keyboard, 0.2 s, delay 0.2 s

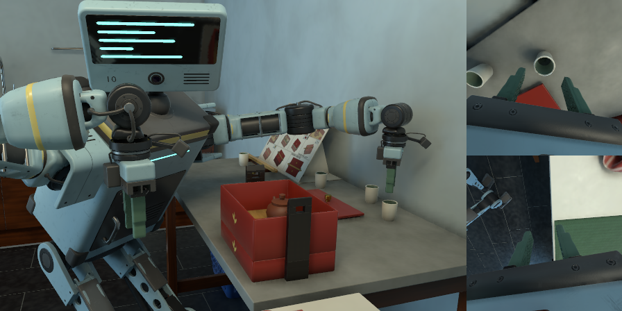R -168 288 719, 1 100 -1, 46 -1 -89, 41. L 467 371 1257, 0 100 0, -39 0 -92, 63. Base. Camera 479, 0 22 98, 100 -1 0

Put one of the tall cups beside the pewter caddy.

L> f21 s1
